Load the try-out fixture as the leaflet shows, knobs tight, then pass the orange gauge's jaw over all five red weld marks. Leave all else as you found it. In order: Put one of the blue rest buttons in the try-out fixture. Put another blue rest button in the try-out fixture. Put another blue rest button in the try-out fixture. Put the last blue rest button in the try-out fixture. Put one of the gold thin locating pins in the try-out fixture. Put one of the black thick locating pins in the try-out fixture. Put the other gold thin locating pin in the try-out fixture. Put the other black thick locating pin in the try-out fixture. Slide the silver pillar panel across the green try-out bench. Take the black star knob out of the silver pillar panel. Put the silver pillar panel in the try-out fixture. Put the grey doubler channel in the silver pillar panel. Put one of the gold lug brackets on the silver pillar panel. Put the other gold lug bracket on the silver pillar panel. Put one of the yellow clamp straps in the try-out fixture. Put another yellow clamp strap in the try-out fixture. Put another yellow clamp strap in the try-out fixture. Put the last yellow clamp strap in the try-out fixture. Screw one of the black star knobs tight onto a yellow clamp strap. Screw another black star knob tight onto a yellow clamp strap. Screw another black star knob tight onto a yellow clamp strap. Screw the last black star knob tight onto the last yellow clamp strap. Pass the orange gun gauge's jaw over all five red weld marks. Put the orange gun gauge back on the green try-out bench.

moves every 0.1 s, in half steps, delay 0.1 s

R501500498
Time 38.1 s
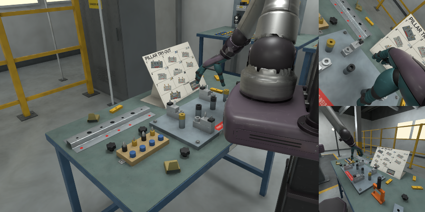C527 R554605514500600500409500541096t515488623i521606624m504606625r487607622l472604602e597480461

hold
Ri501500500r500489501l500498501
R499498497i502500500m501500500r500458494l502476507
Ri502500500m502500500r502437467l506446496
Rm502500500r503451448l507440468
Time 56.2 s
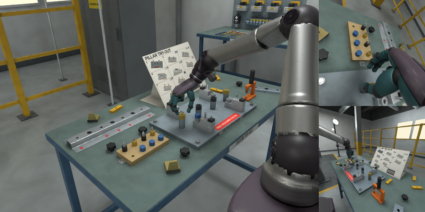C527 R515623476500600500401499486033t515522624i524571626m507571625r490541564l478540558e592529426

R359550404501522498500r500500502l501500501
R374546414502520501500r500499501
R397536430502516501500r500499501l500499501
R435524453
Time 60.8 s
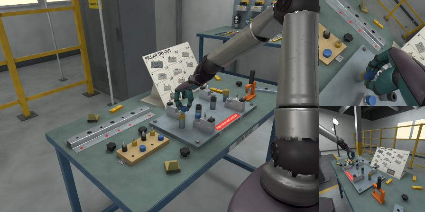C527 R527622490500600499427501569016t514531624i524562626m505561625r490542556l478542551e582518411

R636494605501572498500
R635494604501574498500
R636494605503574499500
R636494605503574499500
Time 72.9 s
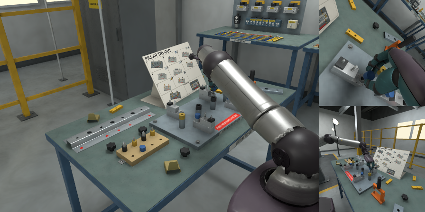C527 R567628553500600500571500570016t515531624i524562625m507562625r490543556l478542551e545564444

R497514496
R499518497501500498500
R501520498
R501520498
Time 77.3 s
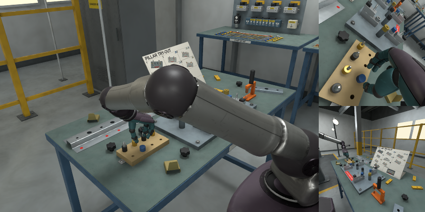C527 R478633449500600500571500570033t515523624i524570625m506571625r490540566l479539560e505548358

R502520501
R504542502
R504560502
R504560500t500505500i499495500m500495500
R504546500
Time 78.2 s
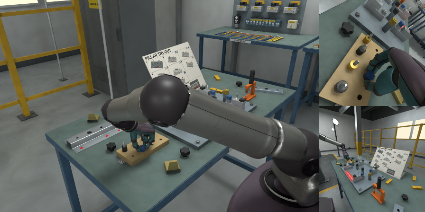C527 R478644449500600500571500570020t515529625i524564625m506564626r490540566l479539560e502553360

Rt501503499i500499500m500498499
Rt501509497i499497499m500496498r500501498l500501498
Rt502515495i499494498m500494497r500500497l501500497
Rt501516495i499493497m500493497r500500497l501500497
Ri499492498m500492497r500500497l501500497
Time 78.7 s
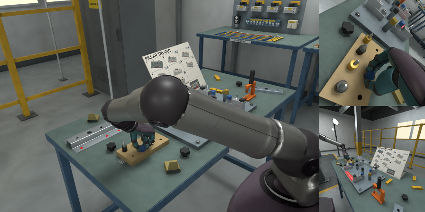C527 R478644449500600500571500570016t515531624i524562625m506563625r490540564l479539557e502553360

Ri499492498r500500497
Rr500500497l500500498
R504496500r500500497l500500498
R504476502
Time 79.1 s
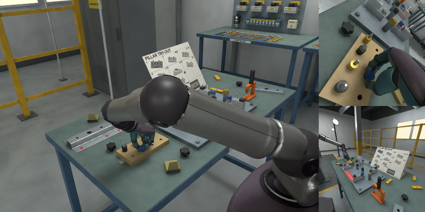C527 R478644449500600500571500570016t515531624i524561626m507563625r490540560l479539554e502553360

R508452507r500501497l500501498
R520438525
R539436549
R566442584t502515496r499501499l500501499
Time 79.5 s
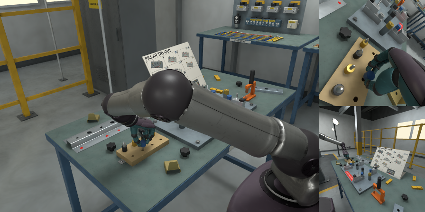C527 R480637452500600500571500570016t515531624i524561626m507563625r491541557l479540552e504549361

R582448612
R599456632
R606462643r500501499l500501499
R609470647
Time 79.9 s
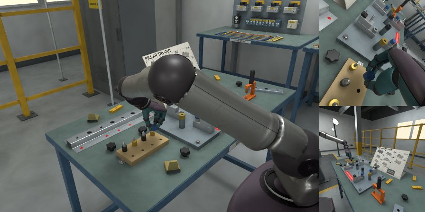C527 R494630471500600499571500570016t515531624i524561626m507563626r490542557l478541551e506545373

R611474648
R612478649
R610482645
R597494626
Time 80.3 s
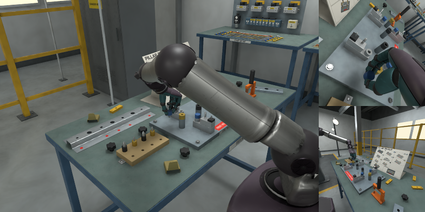C527 R510626494500600499571500570016t515531624i524561626m507563626r490542556l478542551e510545391

R579506601
R549510564
hold
hold
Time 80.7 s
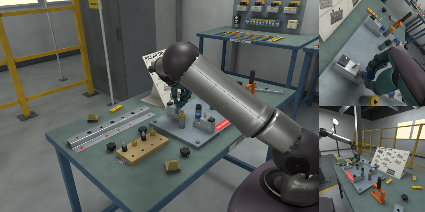C527 R520627507500600499571500570016t515531624i524561626m507563626r490542556l478542551e513547403

R505498503
hold
hold
R504506497503498499500
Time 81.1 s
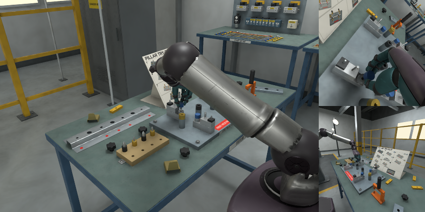C527 R520627508500600500571500570016t515531624i524561626m507563626r490542556l478542551e513547403

R504516497
R505524496504500497500
R504528497t503515495i498492497r500501500
R503526499
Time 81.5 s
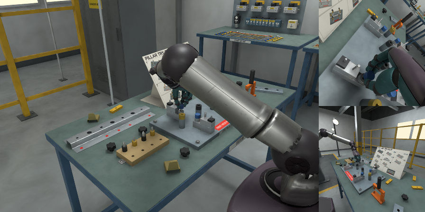C527 R521630508501600501571498570016t515531624i524561626m507563625r490542556l478542551e512549403

R503522499
R503514499
hold
hold
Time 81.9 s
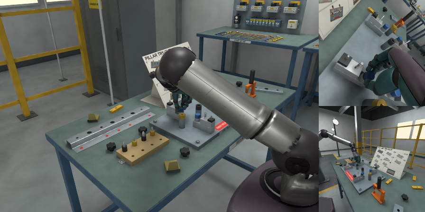C527 R521633508502600502571498570016t516531624i524562625m507562625r490543556l478542551e511550403

R503498499t501512497i499494498m499494498
R503492499t500504499i500498499m500498499
R501476498499498502500t500499500i500501500m500501500
R497458494500494500500t500497500i500503500m500503500
R485450482500486500500t500495500i500505500m500505500
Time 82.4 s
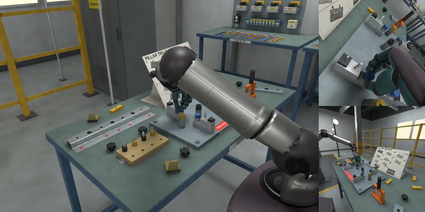C527 R520631507501600501571498571020t515528624i524563625m507564626r490543556l478542551e512548402

R470454467500478500500t500494500i500506500m500506500r500498503l500498504
R450468450499466502500t500497500r500498506l500499503
R435482435499456502500m500502500r500498506l501498506
R417498418499442502500r500500502l501499503
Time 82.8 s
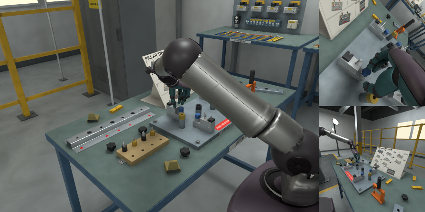C527 R514625501501600501559499581030t515524624i524569625m507570626r490541561l478540555e514541395

R403514403498432499500r500500502l500500503
R392526393498426499500r500500502l500500502
R391532392497426501500l500499502
R404530404499434502500r500500502l500500501
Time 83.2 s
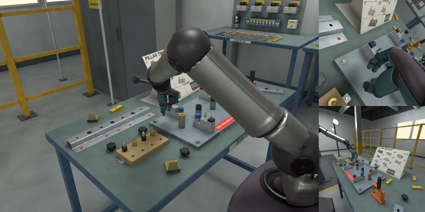C527 R498628486501600501525499597030t515524624i524569625m507570626r490541564l478539558e517534383

R426524423499446502500r500500502l501500501
R455516450499466502500
R478508474499482502500
R493502492
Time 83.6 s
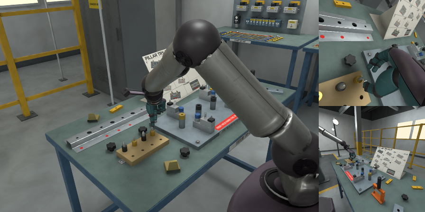C527 R488631476500600500501500600030t515524624i524569625m507570626r490541566l479539559e519531380

hold
hold
R503498499500500500500
R503502499
R502524501
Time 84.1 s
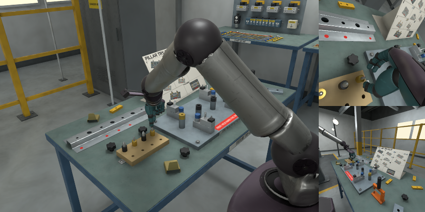C527 R488631475500600500500500600030t515524624i524569625m507570626r490541566l479539559e519530380

R502546501
R504564502
R504566502t500504500i499495500m500494500
R504552500
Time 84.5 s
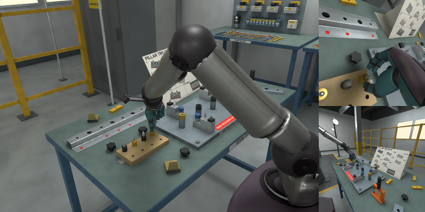C527 R488640476500600500500500600028t515525624i524568625m507568626r490541566l479539559e516535382

R503532499t500504500i500495500m500494500
Rt500504500i500495500m500494499
Ri500495500m500494500
Rt499504500i500495500m500495500
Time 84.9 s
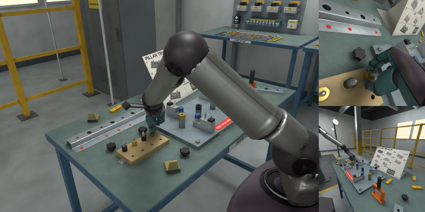C527 R488644476500600500500500600017t516529624i524562626m507561626r490541566l479539559e514537383

Rt499500500i500499500m500499500
Rt500506498i499498499m499497498
Rt501512496i499495498m499495497r500500497l500500498
Rt502516495i499493497m499493496
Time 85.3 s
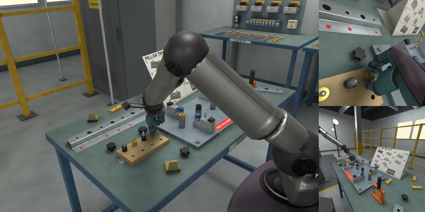C527 R488644476500600500500500600014t515531624i523560625m506559625r490541565l479539559e514537383

Rr500500497l501500497
Rt501512497m500494498r500500497
Rt500510498i499495499m500496499l501500498
Rr500500497l500500498
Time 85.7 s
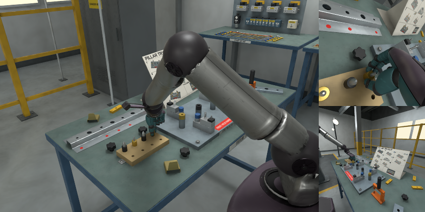C527 R488644476500600500500500600013t516531624i524560625m506559625r490540561l480539556e514537383

Rl500500498
Rr500500497l500500498
hold
Rr499501498l500501498
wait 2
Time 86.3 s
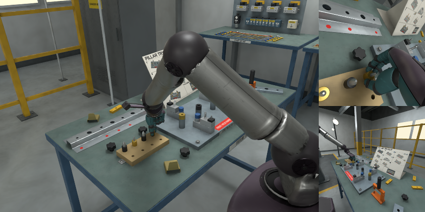C527 R488644476500600500500500600013t515531624i524560625m506559625r490541557l479540552e514537383

R503470499r500501499l500501499
R504442500
R512418507
R522412514i499494498r500502499l500501500
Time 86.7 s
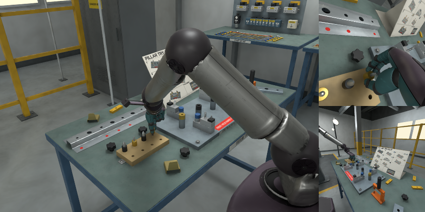C527 R488637476500600500500500600013t515531624i524560625m506559625r490542556l478541551e517533381

R538416530t501511497i499493498m500494498
R554424543t501513496m500493497
R575436559t501515495i498492497
R591448571
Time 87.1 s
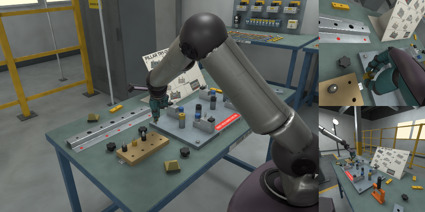C527 R495625481500600500500500600013t515532624i524560625m506559625r490543556l478542551e525527384

R610460586
R625470596
R635478604500500500500
R640486607
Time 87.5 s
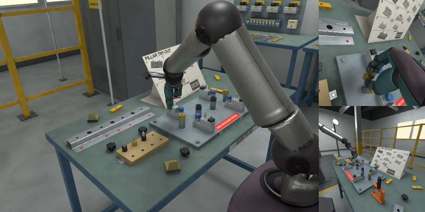C527 R512620496501600500500500600013t515532624i523560625m506559625r490543556l478542551e535523395

R641490609
R642490610
R642492610
R643492609
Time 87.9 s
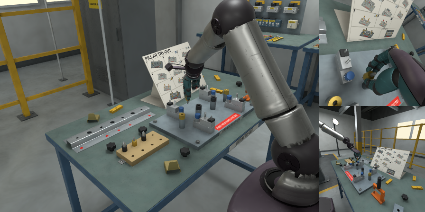C527 R537619516501600499500501600013t515532624i523560625m506559625r490543556l478542551e547523410

R642492608
R642492608
R641492609501500498500
R641494609
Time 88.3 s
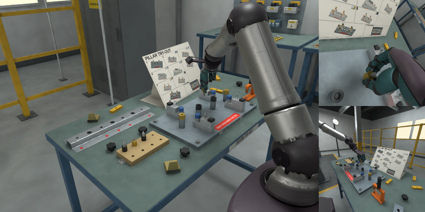C527 R556618531501600499500501600013t515532624i523560625m506559625r490543556l478542551e560528423

R641498609
R636502605
R620510589
R597518569
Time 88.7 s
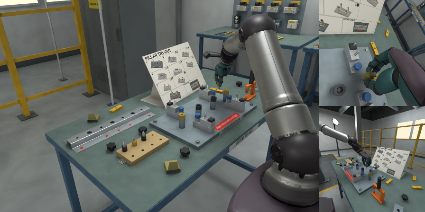C527 R577618548502600499500501600013t515532624i523560625m506559625r490543556l478542551e573539437

R561516543
hold
hold
hold
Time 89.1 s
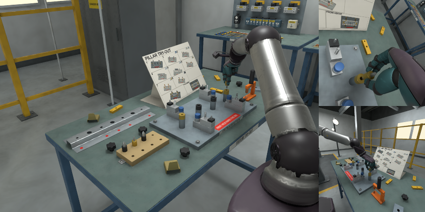C527 R585621554501600499500501600013t515532624i523560625m506559625r490543556l478542551e578546441

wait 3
R497498496
R496496495
Rt500514495
R498496495
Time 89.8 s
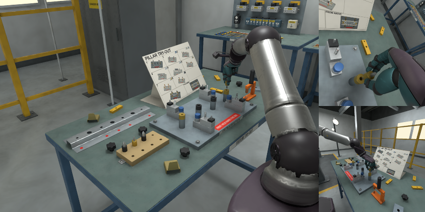C527 R584621554501600500500500600013t515532624i523560625m506559625r490543556l478542551e577545441

hold
hold
hold
R499506497502500501500
R499514497503500504500
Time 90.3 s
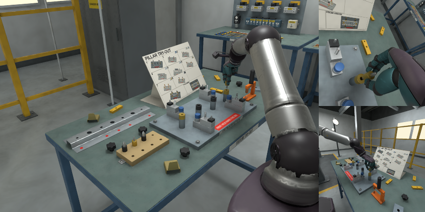C527 R584621554501600500500500600013t515532624i523560625m506559625r490543556l478542551e577545441

R500520496
R502522496
R500522496
R499522497
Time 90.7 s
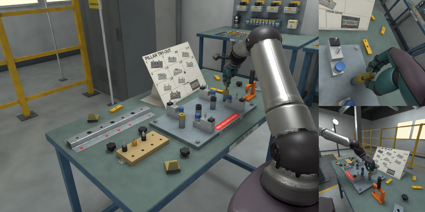C527 R584624554500600501500499600013t515532624i523560625m506559625r490543556l478542551e578546442

R499520497
R499518497
hold
hold
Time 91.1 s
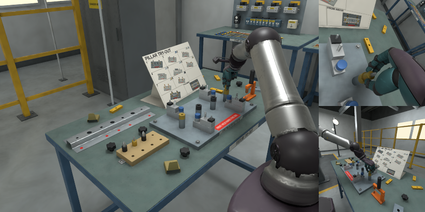C527 R584628554500600501500499600013t515531624i523560625m506559625r490543556l478542551e578547442

hold
R499498497t501511497i499494498m500495497
R499490497t500504499i500498499m500498499
R499468497t500499500i500501500m500501500
R497442494t500497500i500503500m500503500
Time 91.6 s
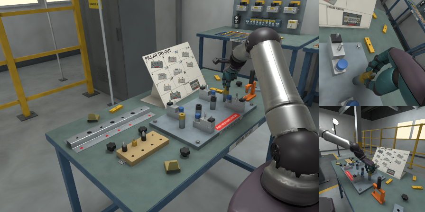C527 R584628554500600501500499600014t515531624i524560625m506559625r490543556l478542551e578547442

R489414487t500495500i500505500m500505500
R478404479t500493500i500508500m500510500r500498504l501498503
R463408468t500496500i500506500m500507500r500499503l500499503
R451422457r500498506l500499504
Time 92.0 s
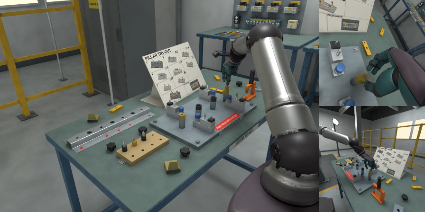C527 R582615552500600501500499600028t515524624i524567625m506567625r490542558l478541553e576540438

R437442445l500499502e451444448
R422458434r500500504l500500502e445444442
R410478423r500500502l500500502e441446438
R400494416r500500502e441450433
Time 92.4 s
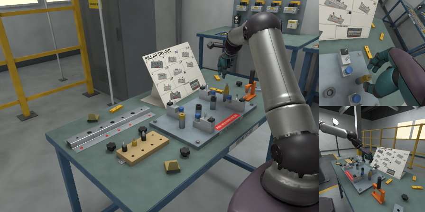C527 R570606542500600501500499600030t515524624i524569625m506569625r490541563l478540556e569531429

R388512404r500500502l500500502e437454429
R377524396r500500502e431458426
R366534390r500499501l501500501e425464425
R362538385498500499500r500499501l501499502e423472424
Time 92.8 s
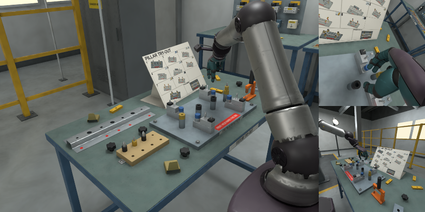C527 R554608529500600501500499600030t515524624i524569625m506569625r490541565l478540558e558524417

R362540385
R362540385l500499501
R362542385
R360540384
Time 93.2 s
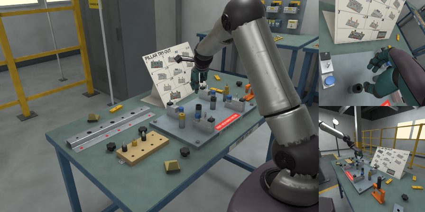C527 R533615512500600501500499600030t515524624i524569625m506569625r490540566l478539560e546522405

R361542383
R363540384
R362540385
R362540385
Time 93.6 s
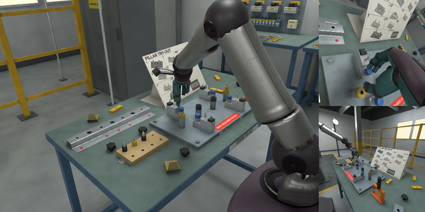C527 R511622493500600501500499600030t515524624i524569625m506569625r490540566l478539560e533523392

R362542385
R366540387
R380536399
R402530416
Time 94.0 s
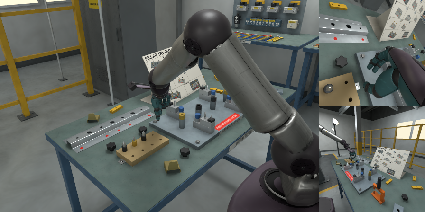C527 R489628476500600500500500600030t515524624i524569625m506569625r490540566l478539560e521529378

R437520445
hold
hold
hold
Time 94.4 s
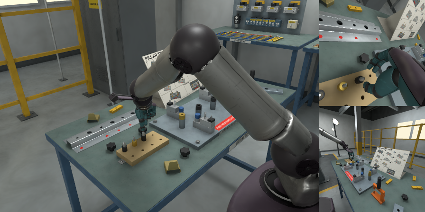C527 R478631467500600501500499600030t515524624i524569625m506569625r490540566l478539560e517532373

hold
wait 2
R504498502
R505498503
hold
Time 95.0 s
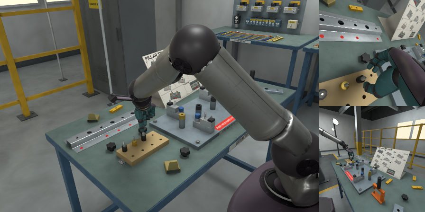C527 R478631467500600500500500600030t515524624i524569625m506569625r490540566l478539560e517532373

hold
hold
hold
R504522500
R505546498
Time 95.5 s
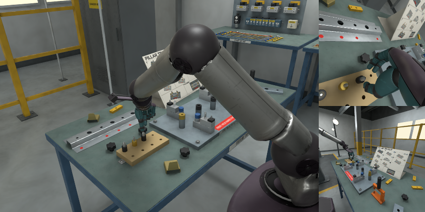C527 R478632467500600500500500600030t515524624i524569625m506569625r490540566l478539560e517532373

R505566498
R504568497t500504500i500496500m501496500
R503552499
R503532499i500496500m500495500
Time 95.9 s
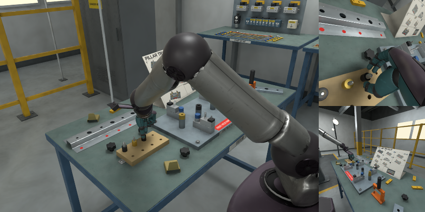C527 R479642467500600500500500600024t515527624i524566625m507566625r490540566l478539560e512537375

Rt500503500i500496500m500495500
Rt500503500i500496500m500495500
Rt500503500i500496500m500495500
Rt500503500i500496500m500495500
